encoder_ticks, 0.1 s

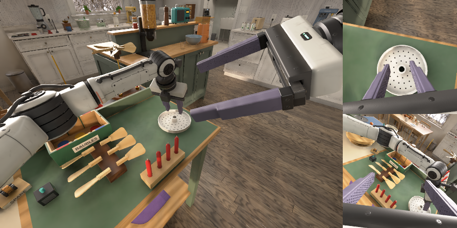R joints 64 31 -20 119 -85 88 -16, 409 -29 321, 21 85 -49, 97 -10 24, 128. L joints 85 11 -77 60 68 -77 -150, 673 40 72, 39 -13 -91, -31 -95 0, 50. Torso joints 327. Base. Head 5 38. Camera 156 8 449, 79 7 -61, 9 -100 0
2779,2400,1818,3405,1077,3046,1871,128,3017,2169,1173,2725,2819,1172,345,50,327,0,0,2048,2106,2480

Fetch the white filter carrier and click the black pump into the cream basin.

2779,2400,1818,3404,1077,3046,1871,128,3002,2172,1169,2730,2810,1184,349,50,327,0,0,2048,2106,2480
